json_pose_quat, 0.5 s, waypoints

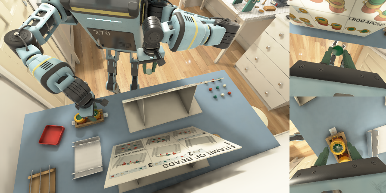R 551 4 59, 0 1 -100, 96 27 0, 59. L 339 248 186, -1 1 -100, 35 -94 -1, 34. Base. Camera 778 266 691, -49 -3 -87, -13 99 4
{"right": {"position": [0.551, 0.004, 0.059], "rotation": [0.002, -0.606, -0.795, -0.002], "gripper": 0.059}, "left": {"position": [0.339, 0.248, 0.186], "rotation": [0.003, -0.984, -0.177, 0.003], "gripper": 0.034}, "base": [0.000, 0.000, 0.000]}

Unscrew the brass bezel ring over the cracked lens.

{"right": {"position": [0.551, 0.004, 0.053], "rotation": [0.003, -0.600, -0.800, -0.004], "gripper": 0.040}, "left": {"position": [0.339, 0.248, 0.187], "gripper": 0.032}}
